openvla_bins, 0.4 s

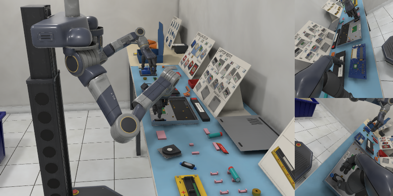R 50 73 1402, 1 93 36, -26 -34 90, 24, tips 15 27 125, 24 66 125, 6 66 126, -10 40 66, -21 39 60. L 2 -174 1864, 0 93 36, -58 -29 76, 96, tips 15 9 124, 23 -103 125, 7 -103 125, -10 -41 66, -22 -39 59. Base. Camera 620, 0 -93 -36

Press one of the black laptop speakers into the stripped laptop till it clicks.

127 131 129 124 131 128 54 128 130 128 128 128 128 128 126 128 128 128 128 128 128 128 128 128 128 128 128 128 255 128 128 128 128 128 128 128 128 128 128 128 128 128 128 128 128 128 128
